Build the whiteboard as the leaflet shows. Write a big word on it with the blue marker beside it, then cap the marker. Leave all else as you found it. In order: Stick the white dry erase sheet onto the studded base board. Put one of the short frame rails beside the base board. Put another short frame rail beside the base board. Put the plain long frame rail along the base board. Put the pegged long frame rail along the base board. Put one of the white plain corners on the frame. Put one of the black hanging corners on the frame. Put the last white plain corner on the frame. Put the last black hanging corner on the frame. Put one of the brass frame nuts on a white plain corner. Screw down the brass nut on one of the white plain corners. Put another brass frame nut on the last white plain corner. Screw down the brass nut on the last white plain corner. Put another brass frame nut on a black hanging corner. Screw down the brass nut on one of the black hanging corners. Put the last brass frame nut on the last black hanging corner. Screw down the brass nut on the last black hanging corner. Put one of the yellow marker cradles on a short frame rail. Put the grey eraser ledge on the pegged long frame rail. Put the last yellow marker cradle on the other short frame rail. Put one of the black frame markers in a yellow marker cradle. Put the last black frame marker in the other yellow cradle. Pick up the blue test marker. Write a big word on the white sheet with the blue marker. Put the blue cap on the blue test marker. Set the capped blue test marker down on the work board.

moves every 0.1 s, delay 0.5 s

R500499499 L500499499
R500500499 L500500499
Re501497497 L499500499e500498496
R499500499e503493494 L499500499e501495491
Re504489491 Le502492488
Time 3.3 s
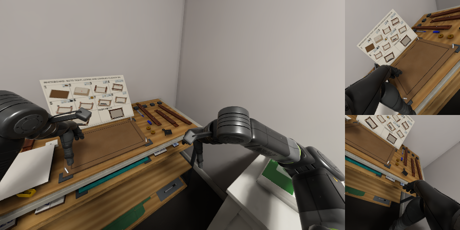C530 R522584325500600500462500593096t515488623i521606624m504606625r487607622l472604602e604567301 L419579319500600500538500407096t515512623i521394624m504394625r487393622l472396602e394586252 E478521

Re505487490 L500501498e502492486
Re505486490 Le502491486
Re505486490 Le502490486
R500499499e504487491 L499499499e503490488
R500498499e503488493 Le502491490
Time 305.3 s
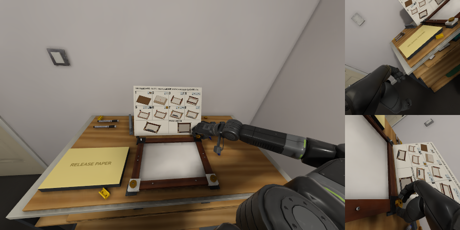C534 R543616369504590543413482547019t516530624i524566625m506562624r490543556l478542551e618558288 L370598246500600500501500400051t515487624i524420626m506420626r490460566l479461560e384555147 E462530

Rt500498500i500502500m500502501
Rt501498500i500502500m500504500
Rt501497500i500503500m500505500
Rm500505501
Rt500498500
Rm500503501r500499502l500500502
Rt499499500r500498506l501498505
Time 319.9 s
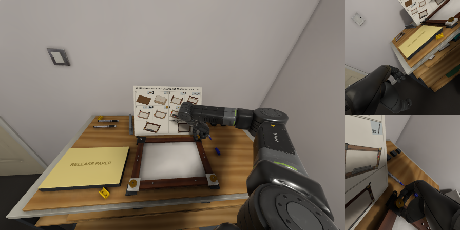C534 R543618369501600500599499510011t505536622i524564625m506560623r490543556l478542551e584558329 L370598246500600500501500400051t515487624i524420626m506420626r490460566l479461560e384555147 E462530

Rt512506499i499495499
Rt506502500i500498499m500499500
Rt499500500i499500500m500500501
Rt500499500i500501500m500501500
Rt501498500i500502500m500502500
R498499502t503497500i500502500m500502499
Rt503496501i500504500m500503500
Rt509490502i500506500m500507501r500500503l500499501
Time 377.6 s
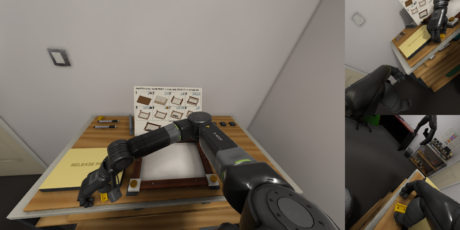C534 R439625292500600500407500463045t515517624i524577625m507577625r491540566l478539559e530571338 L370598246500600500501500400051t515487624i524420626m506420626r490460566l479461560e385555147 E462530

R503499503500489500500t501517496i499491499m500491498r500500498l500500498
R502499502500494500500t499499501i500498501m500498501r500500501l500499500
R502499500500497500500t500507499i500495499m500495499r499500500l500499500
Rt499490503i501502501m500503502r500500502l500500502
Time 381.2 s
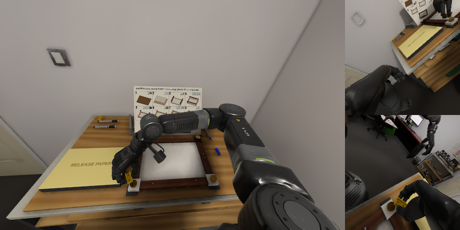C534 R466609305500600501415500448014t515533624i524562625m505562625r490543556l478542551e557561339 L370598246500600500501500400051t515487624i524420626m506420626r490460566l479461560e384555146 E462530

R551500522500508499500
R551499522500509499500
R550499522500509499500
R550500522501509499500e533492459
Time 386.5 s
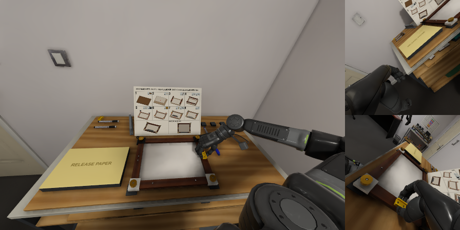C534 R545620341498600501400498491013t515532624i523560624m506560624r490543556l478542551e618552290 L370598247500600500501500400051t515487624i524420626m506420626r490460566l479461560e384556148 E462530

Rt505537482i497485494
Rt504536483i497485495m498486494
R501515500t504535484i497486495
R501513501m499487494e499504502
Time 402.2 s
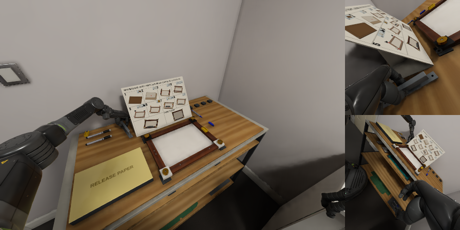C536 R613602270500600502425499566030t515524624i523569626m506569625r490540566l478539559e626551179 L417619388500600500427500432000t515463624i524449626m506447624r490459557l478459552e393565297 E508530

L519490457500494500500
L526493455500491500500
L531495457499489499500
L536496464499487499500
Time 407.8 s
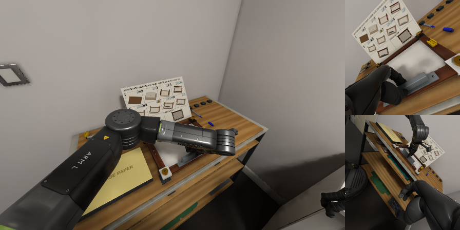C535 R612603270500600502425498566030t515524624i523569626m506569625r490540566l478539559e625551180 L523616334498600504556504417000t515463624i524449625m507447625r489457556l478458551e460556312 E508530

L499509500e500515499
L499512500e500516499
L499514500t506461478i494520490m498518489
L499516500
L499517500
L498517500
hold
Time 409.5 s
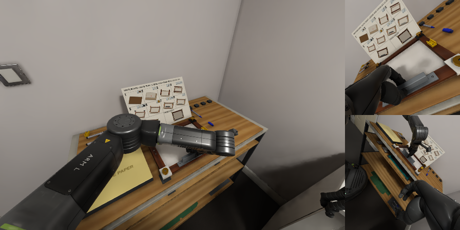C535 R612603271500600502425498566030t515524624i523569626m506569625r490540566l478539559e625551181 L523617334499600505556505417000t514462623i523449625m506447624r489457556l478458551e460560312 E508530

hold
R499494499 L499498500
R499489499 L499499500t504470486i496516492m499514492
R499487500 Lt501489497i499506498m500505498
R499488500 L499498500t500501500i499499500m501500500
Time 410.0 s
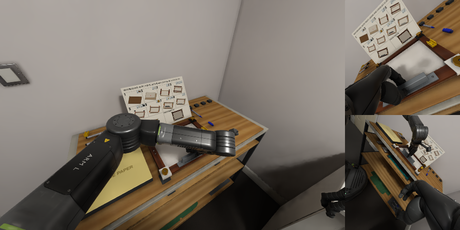C536 R612602270500600502425498566030t515524624i523569626m506569625r490540566l478539559e625551180 L523616333498600505556505417000t514462623i523449626m506447625r489457556l478458551e460560312 E508530

R499492500 L500492499i496497500m501498500
L499484499t500501499i498498500m500498500
L499471499t500501499i499498499m500498499e501479500
L499463500t500503499i499494499m500495499r500501501l500501501e502465499
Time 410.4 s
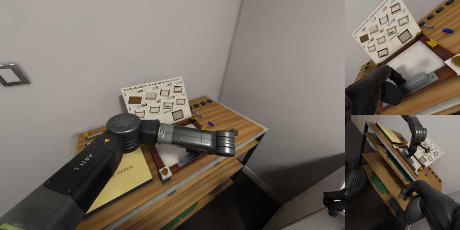C535 R612599270500600502425498566030t515524624i523569626m506569625r490540566l478539559e625551180 L523616334498600505556505417000t515464624i527450625m505447625r489457556l478458551e460560312 E508530

L499462499t501504500i500491499m500495498r501503503e503465498
L499473499t501503500i501492500m500494500r500502506l501502505e502476498
L499485500t501500501i501497501m500497501r500501504l501501504e501488499
Li501501500r500500503l501502504e502495499
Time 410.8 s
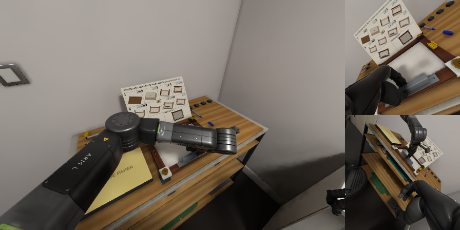C536 R612597270500600502425498566030t515524624i523569626m506569625r490540566l478539559e625551179 L523613333498600505556505417009t514467624i523444626m506443626r489457556l478458551e459559312 E508530

Li500501500r500500502l501501503
Lr500500502
Lr500500502
Lr500500502l500500502
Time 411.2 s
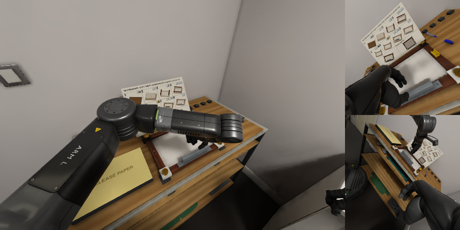C535 R612598271500600502425498566030t515524624i523569626m506569625r490540566l478539559e625551180 L523600334499600505556505417019t515471624i523436625m506437625r490460560l478460554e459546312 E508530

Lr500500502
Lr500500502
R498498499
hold
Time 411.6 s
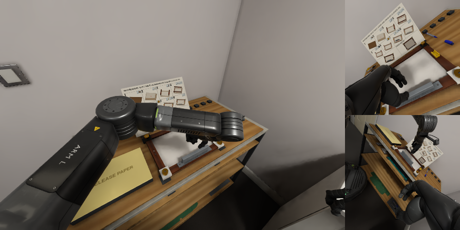C535 R612598271500600502425498566030t515524624i523569626m506569625r490540566l478539559e625551180 L523599334499600505556505417017t515469624i523437625m506437625r490460563l479461557e459545312 E508530

hold
R499499500
hold
B500500502
B500500506
B500501513
B500501521
B500501529
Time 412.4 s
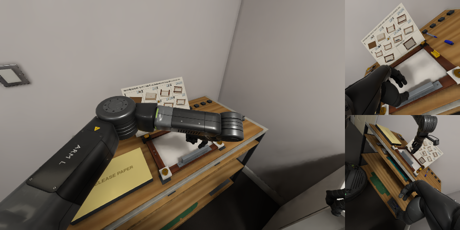C535 R612598270500600502425498566030t515524624i523569626m506569625r490540566l478539559e625551180 L523599334498600505556505417017t515469624i523437625m506437625r490460566l479461559e459545311 E508530

B501501536
B501501543
B500501549
B500502554
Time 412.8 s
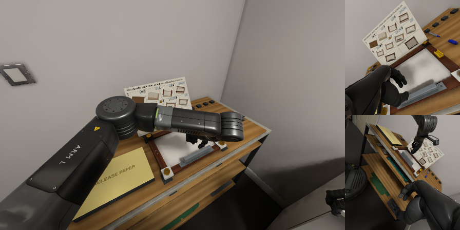C535 R612598270500600502425498566030t515524624i523569626m506569625r490540566l478539559e624551179 L523599334498600505556505417017t515469624i523437625m506437625r490460566l479461559e460545312 E508530

L498499499 B501502559
B501502564
B501502569
B501502572
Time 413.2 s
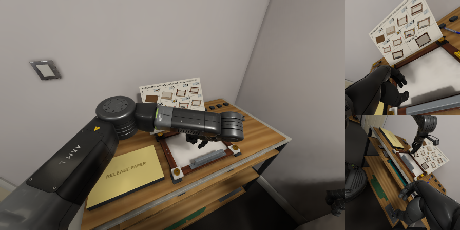C535 R612598270500600502425498566030t515524624i523569626m506569625r490540566l478539559e625551180 L523599334498600505556505417017t515469624i523437625m506437625r490460566l479461559e459545311 E508530

B501502576
B500503578
B500503581
B501503581
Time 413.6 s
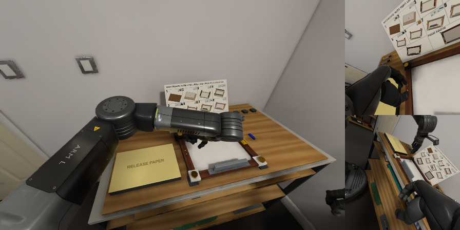C535 R612598270500600502425498566030t515524624i523569626m506569625r490540566l478539559e624551176 L523599334498600505556505417017t515469624i523437625m506437625r490460566l479461559e462545312 E508530

B501502583
B501502582
B501503584
B501503581
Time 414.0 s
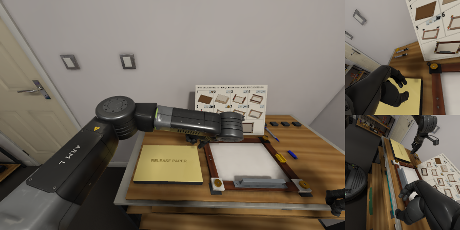C535 R612598270500600502425498566030t515524624i523569626m506569625r490540566l478539559e625551180 L523599334499600505556505417017t515469624i523437625m506437625r490460566l479461559e459545311 E508530

B501503579
B501502577
B500502574
B500502570
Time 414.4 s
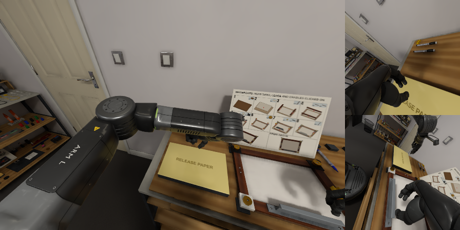C535 R612598270500600502425498566030t515524624i523569626m506569625r490540566l478539559e624551176 L523599334498600505556505417017t515469624i523437625m506437625r490460566l479461559e462545313 E508530

R499499499 B501502565
B501502560
B500502556
B500502551
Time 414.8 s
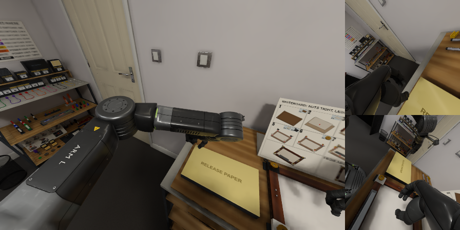C535 R612598270500600502425499566030t515524624i523569626m506569625r490540566l478539559e624551176 L523599334499600505556505417017t515469624i523437625m506437625r490460566l479461559e462545312 E508530

B501501544
B501501536
B500501530
B500501523
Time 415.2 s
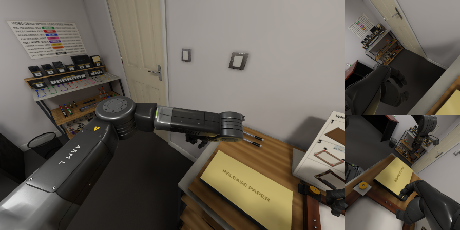C535 R612598270500600502425499566030t515524624i523569626m506569625r490540566l478539559e625551180 L523599334499600505556505417017t515469624i523437625m506437625r490460566l479461559e459545311 E508530

B500500517
B500500509
hold
hold
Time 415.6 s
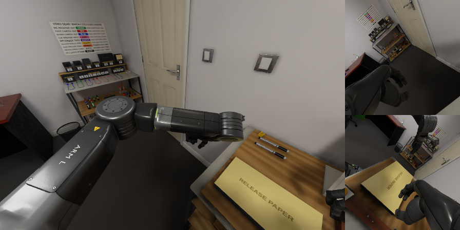C535 R612598270500600502425499566030t515524624i523569626m506569625r490540566l478539559e624551178 L523599334499600505556505417017t515469624i523437625m506437625r490460566l479461559e460545312 E508530

E498500
E485500
E458500
E425500
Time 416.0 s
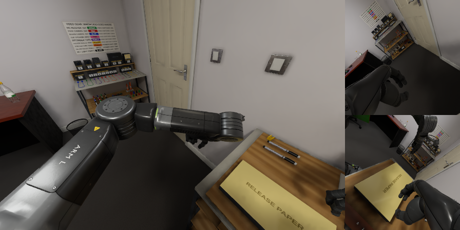C535 R612598270500600502425499566030t515524624i523569626m506569625r490540566l478539559e625551180 L523599334499600505556505417017t515469624i523437625m506437625r490460566l479461559e459545311 E508530

E393500
E371500
E362500
E367500
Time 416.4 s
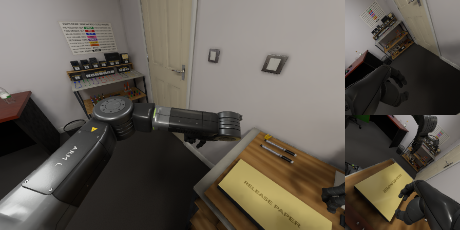C535 R609598277500600502421498561030t515524624i523569626m506569625r490540566l478539559e627551188 L517599335498600505561505421017t515469624i523437625m506437625r490460566l479461559e454545309 E505530

E385500
E416500
hold
hold
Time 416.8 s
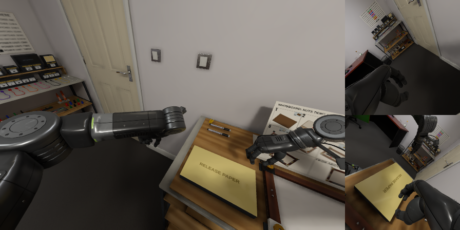C535 R577598319499600502403498523030t515524624i523569626m506569625r490540566l478539559e631551245 L469600333496600504588505453017t515469624i523437625m506437625r490460566l479461559e423546283 E480530

hold
hold
hold
hold
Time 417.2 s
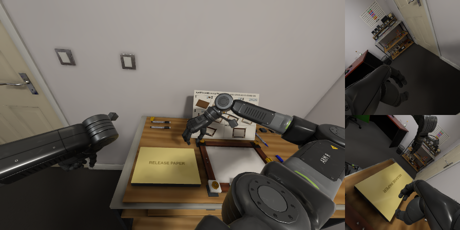C534 R525599345498600501403498476030t515524624i523569626m506569625r490540566l478539559e607552304 L422600308495600501600505499017t515469624i523437625m506437625r490460566l479461559e404546243 E453530

hold
R495500504501501500500
R489501511501502500500
R479504521502503500500
R472506530503504501500
R467507536504505501500
R465507538504506500500
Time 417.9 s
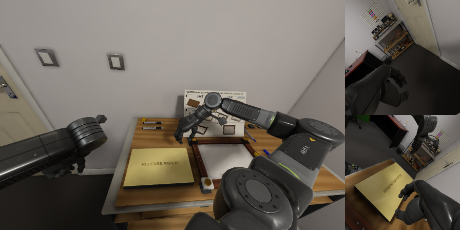C533 R520599346498600501404498472030t515524624i523569626m506569625r490540566l478539559e603552309 L419600305495600501600505503017t515469624i523437625m506437625r490460566l479461559e404546239 E450530

R464505538504506500500
R464503538505506501500
R464501539505506501500
R464500540505506501500
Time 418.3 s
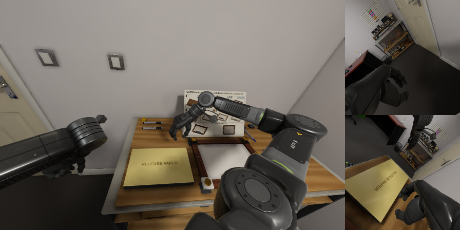C533 R512601355498600504403499475030t515524624i523569626m506569625r490540566l478539559e598553317 L419600305495600501600505503017t515469624i523437625m506437625r490460566l479461559e404546239 E450530

R463499540505506500500
R463498539505506500500e458504523
R464498538505506500500e459501519
R464497539506506501500
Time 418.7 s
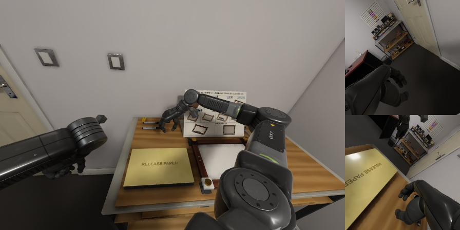C534 R496604373498600509401499484030t515524624i523569626m506569625r490540566l478539559e582556332 L419601305495600501600505503017t515469624i523437625m506437625r490460566l479461559e404546239 E450530

R464498540505506500500
R464499540505506500500
R466504537505505500500
R469511534505505500500
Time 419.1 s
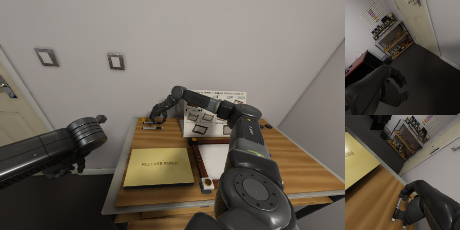C534 R481604390499599515400500492030t515524624i523569626m506569625r490540566l478539559e565558342 L419601305495600501600505503017t515469624i523437625m506437625r490460566l479461559e404546239 E450530

R473519529504505500500
R478524524504504500500
R486522515
R493517508502501500500
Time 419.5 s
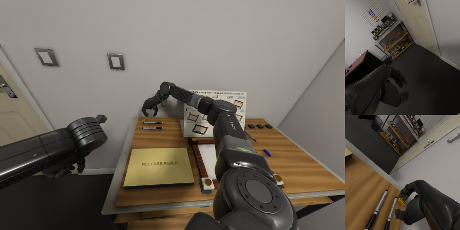C534 R468604405500598520400500500030t515524624i523569626m506569625r490540566l478539559e549559347 L419600305495600501600505503017t515469624i523437625m506437625r490460566l479461559e404546239 E450530

R498508503
R500504500
hold
R500499498
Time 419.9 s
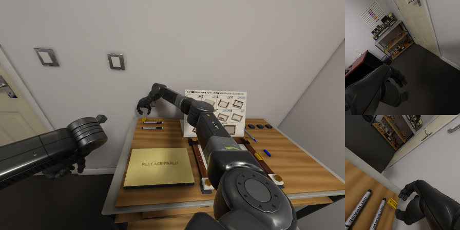C534 R456613419502597524400500506030t515524624i523569626m506569625r490540566l478539559e526564347 L419600305495600501600505503017t515469624i523437625m506437625r490460566l479461559e404546238 E450530

hold
hold
hold
hold
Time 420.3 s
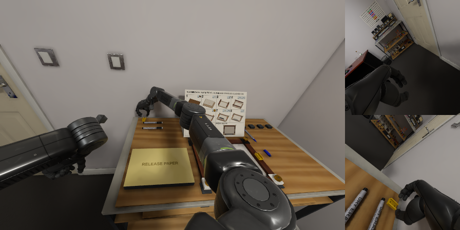C534 R455617420502597525400500507030t515524624i523569626m506569625r490540566l478539559e523565347 L419600304495600501600505503017t515469624i523437625m506437625r490460566l479461559e404546238 E450530

hold
R501497497
hold
hold
R500498498
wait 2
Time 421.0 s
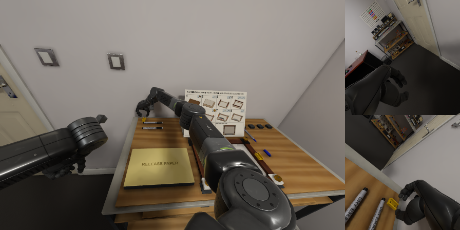C534 R454617420502597526400500507030t515524624i523569626m506569625r490540566l478539559e523565347 L419600305495600501600505503017t515469624i523437625m506437625r490460566l479461559e404546238 E450530

R500501498
R500505498500501500500
R500510499
R500513499501501500500
R500513498
R500510498
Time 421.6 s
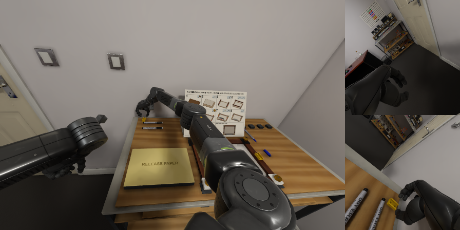C534 R454617420502597526400500507030t515524624i523569626m506569625r490540566l478539559e523565347 L419600305495600501600505503017t515469624i523437625m506437625r490460566l479461559e404546238 E450530

R500506498
R500503498
R501501498
hold
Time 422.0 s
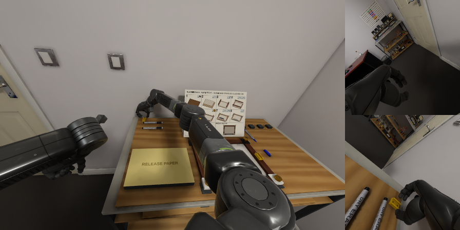C534 R454622420502597526400500508030t515524624i523569626m506569625r490540566l478539559e523568346 L419600305495600501600505503017t515469624i523437625m506437625r490460566l479461559e404546239 E450530

Ri500501499
Rt500502500i501496499m500498500
Rt500508500i500495500m500492500
Rt500510500i500491500m500490500
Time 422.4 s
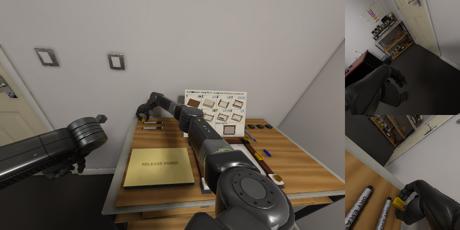C534 R454625420502597526400500508029t515524624i523568626m506569625r490540566l478539559e522569346 L419600305495600501600505503017t515469624i523437625m506437625r490460566l479461559e404546239 E450530

Rt500505499i500498499m500498499
Rt502517495i499491497m500493497r500501498l500500498
Rt504531486i498486495m499487493r500500497l501500497
Rt505538481i497480493m499481491
Rt504535482r500500497l501501497
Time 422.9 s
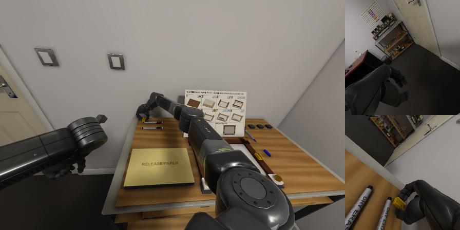C534 R454625420502597526400500508025t515527624i524567625m506567625r490540566l478539559e522569346 L419600305495600501600505503017t515469624i523437625m506437625r490460566l479461559e404546239 E450530

Rt504535482i497479492m499480491r500500497
Rt504533484i498481493m499482492l500500498
Rt504534483i498480493r500500497l500500498
Rt503531486i498483494m502485493l500500498
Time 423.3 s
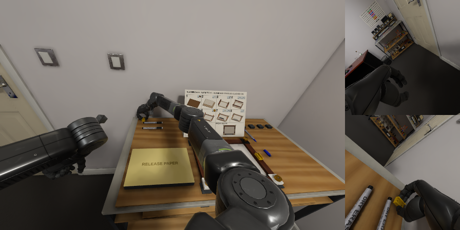C534 R454625420502597526400500508014t516534623i524564625m506563624r490540564l479539558e522569346 L419600305495600501600505503017t515469624i523437625m506437625r490460566l479461559e404546239 E450530

R500496498t503534483i497481493m501483492r500501497l500501498
R500493498t503533484i497482493m501484492l500501498
R502485497t502529487i498484494m501486493r500501498e505490502
R505476494t501521491i498488496m501489495l500501498
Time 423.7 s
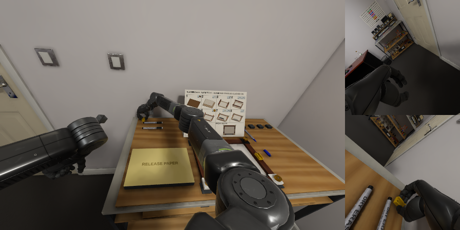C534 R454625420502597526400500508013t516534623i523563625m503561624r490540561l479540555e522569346 L419600305495600501600505503017t515469624i523437625m506437625r490460566l479461559e404546239 E450530

R510467488t501520492i498490496m499490495r499501499
R517463482500499500500t501519493i498490497
R524463476500498500500t502520492r499501499
R530469470500497499500t503527488i498486495m500486494r500502499
